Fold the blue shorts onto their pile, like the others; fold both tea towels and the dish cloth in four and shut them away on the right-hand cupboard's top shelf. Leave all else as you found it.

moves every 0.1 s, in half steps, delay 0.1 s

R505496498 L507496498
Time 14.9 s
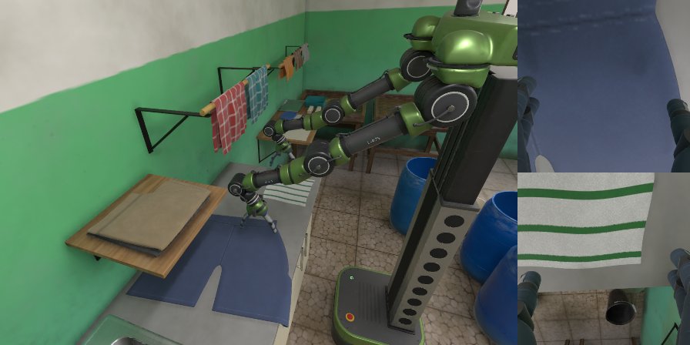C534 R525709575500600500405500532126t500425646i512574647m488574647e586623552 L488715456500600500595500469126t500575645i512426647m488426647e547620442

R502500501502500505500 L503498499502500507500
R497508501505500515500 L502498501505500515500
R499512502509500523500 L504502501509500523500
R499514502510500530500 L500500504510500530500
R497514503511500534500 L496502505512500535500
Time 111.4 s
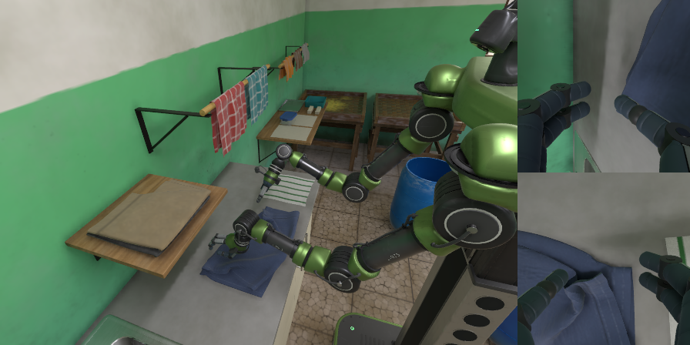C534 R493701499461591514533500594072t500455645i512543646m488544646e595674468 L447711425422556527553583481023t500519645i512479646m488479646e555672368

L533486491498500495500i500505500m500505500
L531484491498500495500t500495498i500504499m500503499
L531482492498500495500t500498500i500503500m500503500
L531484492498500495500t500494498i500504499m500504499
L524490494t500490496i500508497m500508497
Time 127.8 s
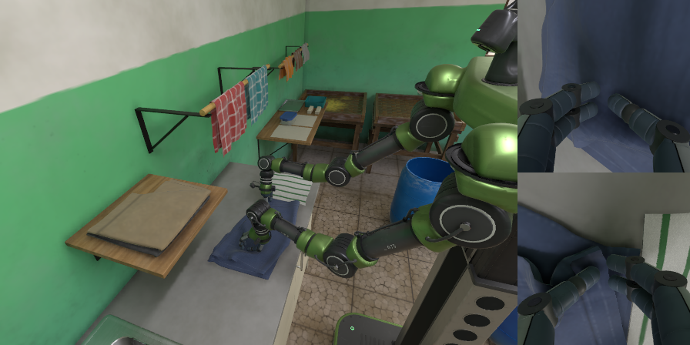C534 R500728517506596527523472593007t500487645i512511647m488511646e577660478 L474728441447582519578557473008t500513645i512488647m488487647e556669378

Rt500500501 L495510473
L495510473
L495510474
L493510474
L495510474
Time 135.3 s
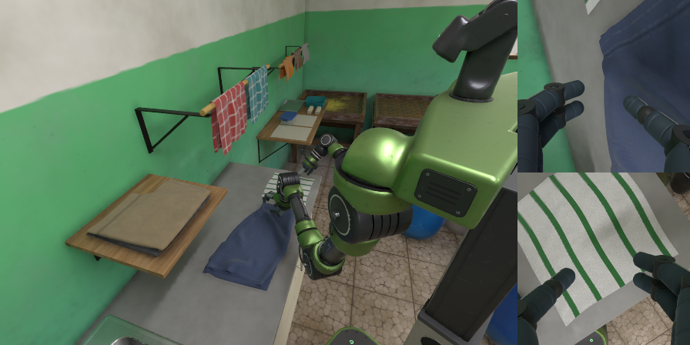C534 R549706543472590533576500565059t500462646i512538647m488538647e613674459 L502709486451567556543575449039t500529646i512472647m488473647e540678381

R501492498e499492504 L501492498e499492504
R499476497e499476504 L499478497e499478504
R499458497e499460504 L499460497e499460504
R500446496e499450504 L499446497e499450504
R500446496e499446504 L500446496e499448504
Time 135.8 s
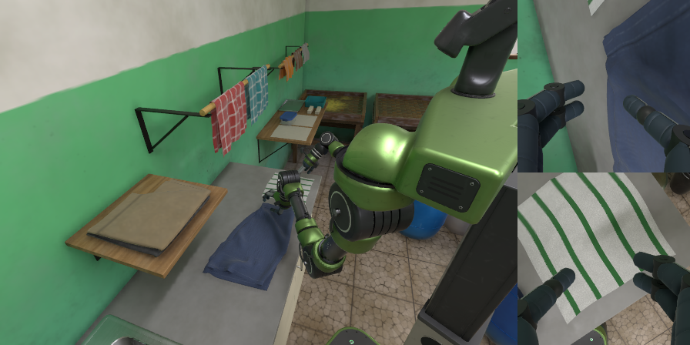C534 R549703543472590533576500565059t500462646i512538647m488538647e613671459 L502706486451567556543575449039t500529646i512472647m488473647e540675381

R501456496e499452502 L501456496e499452502
R501472498e499468502 L501474496e499468502
hold
hold
R499498497
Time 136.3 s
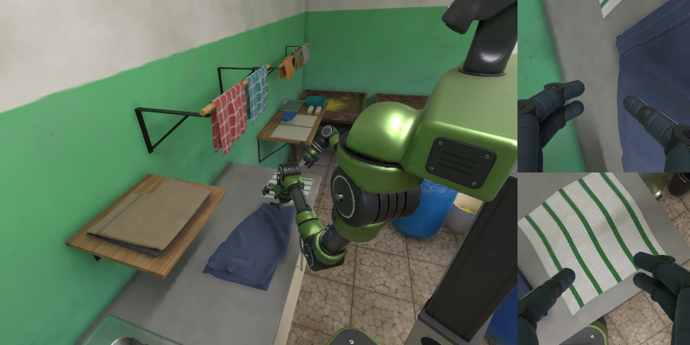C534 R549695543472590533576500565059t500462646i512538647m488538647e613662459 L502698486451567556543575449039t500529646i512472647m488473647e540667381

hold
hold
R478504473496496499500t500498500i500501500m500501500 L487506499495508502500t500502500i500498500m500498500
R458512448495490496500t500497500i500502500m500502500 L473516503487514506500t500504500i500496500m500496500
R443520431491488495500 L463522503482518508500
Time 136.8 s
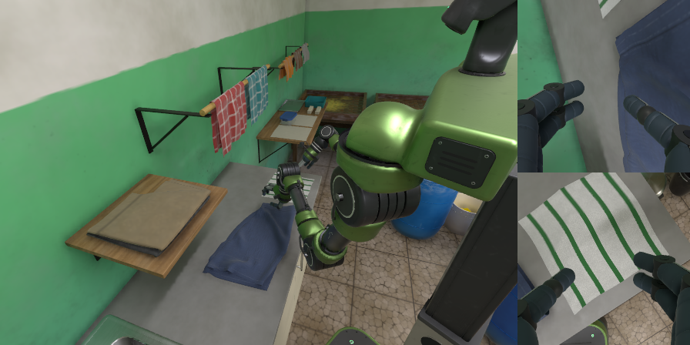C534 R547695541472591531575500566060t500461646i512538647m488538647e613662458 L501698486452567556542574447041t500529646i512472647m488472647e540667381

R440522426492486493500t500497500i500503500m500503500 L459526501480520507500t500503500i500497500m500497500
R442522422492486493500 L460524500480522507500t500503500i500497500m500497500
R445520419492486493500t500497500i500503500m500503500 L463526497479522505500t500504500i500496500m500496500
R450520419491486495500 L464524495479522505500m500496500
R451520420491486495500t500497500i500503500m500503500 L466524494477522504500t500503500i500496500m500496500
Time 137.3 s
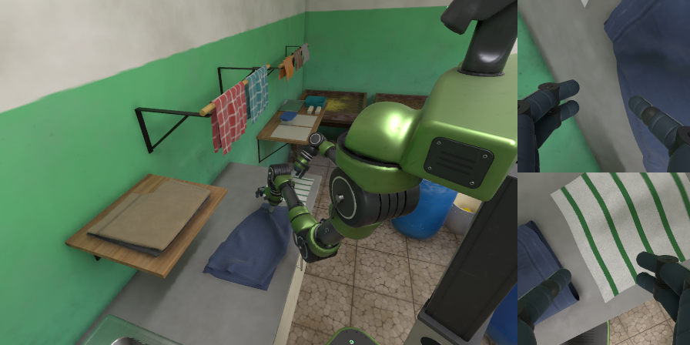C534 R536700526474594524569500573066t500458646i512541647m488541647e608663454 L493704487456572553529568433050t500534645i512467647m488467647e537664386

R455520416492486493500 L465524491477522504500t500503500i500496500m500496500
R455520415492486493500t500498500i500503500m500503500 L464524488478522502500t500504500i500496500m500496500
R458520413493486491500 L464524487478522500500t500504500i500496500m500496500
R461520412493486491500t500498500i500503500m500503500 L463522484477522500500t500504500
R463520411493486491500 L467522481475522499500t500504500i500496500m500497500
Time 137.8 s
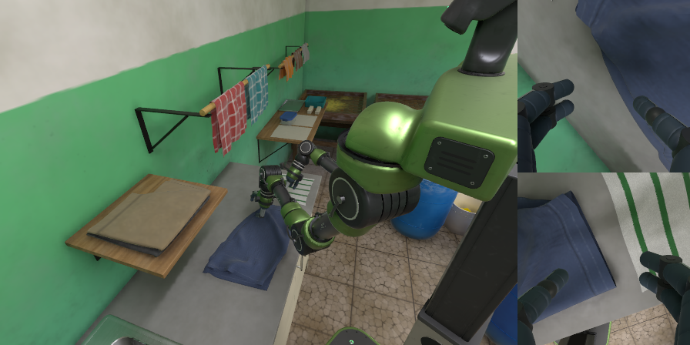C534 R525705506478596515560501580072t500455646i512544647m488544647e605665448 L485710485464581546514554417061t500539645i512462647m488462647e532661391

R466520410492486493500t500497500i500503500m500503500 L468520477475522497500t500504500i500496500m500496500
R468520409495486492500 L469520475476522495500t500504500i500496500m500496500
R473520408495486492500t500497500i500503500m500503500 L468518473476522495500t500503500i500496500m500496500
R475520407495486492500 L469518469474522495500t500503500i500496500m500496500
R479520409493486491500t500497500i500503500m500503500 L470516467475522493500t500504500i500496500m500496500
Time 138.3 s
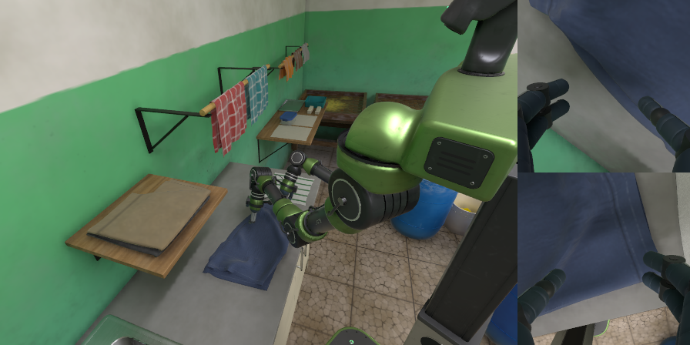C534 R518710489483598509552501585078t500452646i512547647m488547647e602666442 L479715481472589537501539408070t500544645i512457647m488457647e527657396

R482518407493486489500 L473516464473522492500t500504500i500496500m500496500
R484518406495486490500t500497500i500503500m500503500 L472514461474522490500t500504500i500496500m500496500
R488518403495484490500 L473512458472522489500t500504500i500496500m500496500
R492520403495484490500t500497500i500503500m500503500 L474510456473522487500t500504500i500496500m500496500
R496520404495484490500 L475508452473522486500t500504500i500496500m500496500
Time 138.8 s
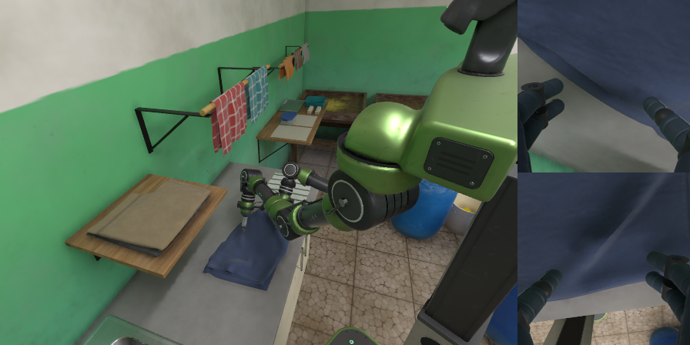C534 R514715466491600503542501591086t500448646i512551647m488551647e600667436 L472719472485597521486518403082t500550646i512451647m488451647e521652400

R499518406496486488500t500497500i500503500m500503500 L476504450473522486500t500504500i500496500m500495500
R501518406496486488500 L477502448474520484500t500504500i500496500
R503516413497486490500 L481500450474518484500
R504512439498490493500 L488498463483512489500
L494496481491508495500
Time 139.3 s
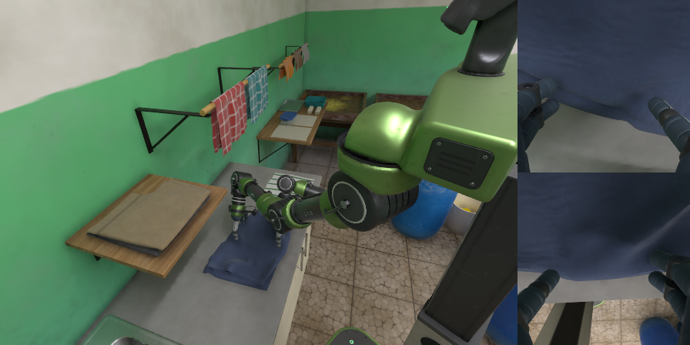C534 R514719448499600501532500595092t500445646i512554647m488554647e599668430 L467721462498600504473503404092t500555646i512446647m488446647e515647402

hold
hold
hold
R503498499
hold
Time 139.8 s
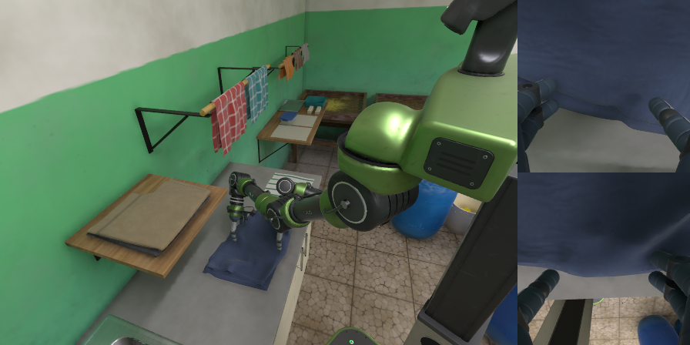C534 R514720444500600500530500595092t500445646i512554647m488554647e599668429 L466720459500600500469500405092t500555646i512446647m488446647e514646403

L503498499
L504500500
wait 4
R499508497 L500504496
R497516497 L498512495
R498522495 L497520492
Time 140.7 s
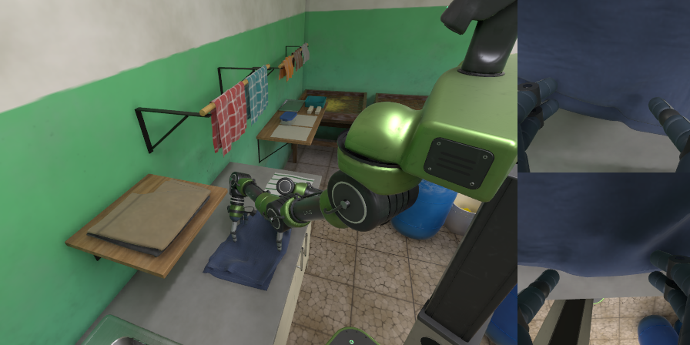C534 R514720444500600500530500595092t500445646i512554647m488554647e599668429 L466721460500600500470500405092t500555646i512446647m488446647e514646403

R496524494 L497522492
R496524494 L497522490499498502500
R496524494499500502500 L499520491
R500520496 L501516492
R501516496 L501512496500500500500
